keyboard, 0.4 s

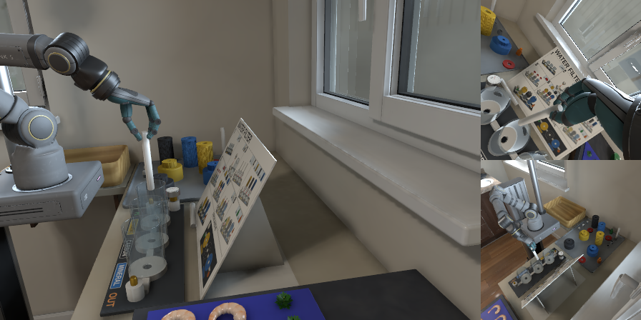R -221 168 773, 9 100 4, 91 -10 40, 9, tips 13 28 105, 18 50 105, 3 48 105. Base. Camera 449, -2 29 96, 100 5 0

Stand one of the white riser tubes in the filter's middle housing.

> a7 f5 s5 x9
